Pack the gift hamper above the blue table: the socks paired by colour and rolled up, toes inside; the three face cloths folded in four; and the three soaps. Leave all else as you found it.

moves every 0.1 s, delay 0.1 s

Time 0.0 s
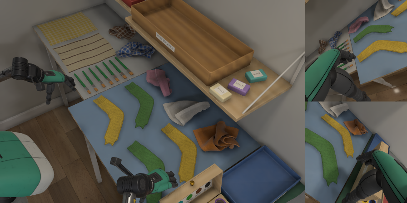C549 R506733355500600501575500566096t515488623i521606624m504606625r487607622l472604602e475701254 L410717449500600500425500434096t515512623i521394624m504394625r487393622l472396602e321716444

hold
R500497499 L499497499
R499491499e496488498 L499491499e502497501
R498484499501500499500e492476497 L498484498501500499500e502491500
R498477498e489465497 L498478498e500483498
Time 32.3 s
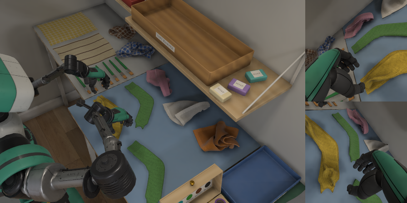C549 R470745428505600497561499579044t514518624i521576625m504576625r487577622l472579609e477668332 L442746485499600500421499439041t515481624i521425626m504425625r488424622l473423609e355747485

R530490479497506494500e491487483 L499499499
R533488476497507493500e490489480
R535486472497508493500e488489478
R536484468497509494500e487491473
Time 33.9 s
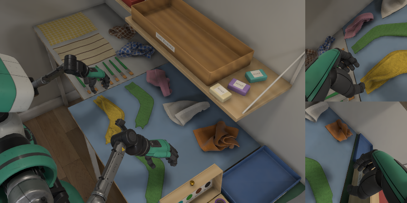C549 R511725374513598489590493543044t514518624i521576625m504576625r487577622l472579609e454671289 L442746485499600500421499439041t515481624i521425626m504425625r488424622l473423609e355747485

R496502493504500505500e497523490
R494503498503498504500e499524492
R493503503503497504500e502524495
R492502508503496504500e504522497
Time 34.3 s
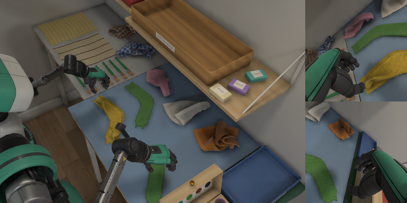C549 R508727373506600495590497544044t514518624i521576625m504576625r487577622l472579609e453683284 L441746485499600500421499439041t515481624i521425626m504425625r488424622l473423609e355747485

R491501510503495503500e505520500
R490501513503494503500e506518501
R490500514502493502500e508515504
R490500515501493502500e509514506
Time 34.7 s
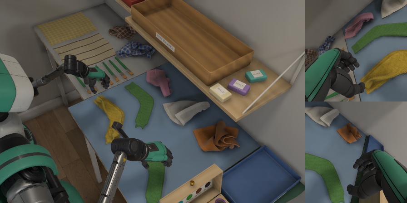C549 R504727378502600500586499552044t514518624i521576625m504576625r487577622l472579609e455691285 L442746485499600500421499439041t515481624i521425626m504425625r488424622l473423609e355747485

R491499515501493502500
R491498514501493501500
R491498512500493500500e508507506
R492498511500494500500e508505506
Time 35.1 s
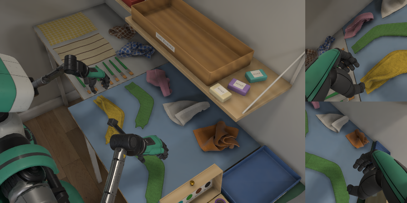C549 R501727383500600501581500559044t514518624i521576625m504576625r487577622l472579609e458695287 L442746485499600500421499439041t515481624i521425626m504425625r488424622l473423609e355747485

R493497510500495500500e507503506
R494498509500496500500e506501504
R496498507500497500500
R497499504500498500500
